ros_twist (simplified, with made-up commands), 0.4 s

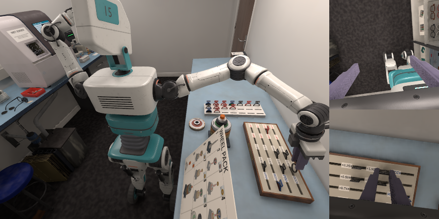R -139 -774 96, -1 -20 -98, -100 1 0, 25. L 335 163 433, 0 0 -100, 0 -100 0, 128. Base. Camera -566 -377 700, 75 22 -62, 20 -97 -11

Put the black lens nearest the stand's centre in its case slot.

right_twist: {linear: {x: -0.002, y: 0.002, z: -0.011}, angular: {x: 0.00, y: 0.00, z: 0.00}}
right_gripper: {position: 0.000}
left_twist: {linear: {x: 0.000, y: 0.000, z: 0.000}, angular: {x: 0.00, y: 0.00, z: 0.00}}
left_gripper: {position: 0.128}
cmd_vel: {linear: {x: 0.000, y: 0.000}, angular: {z: 0.000}}
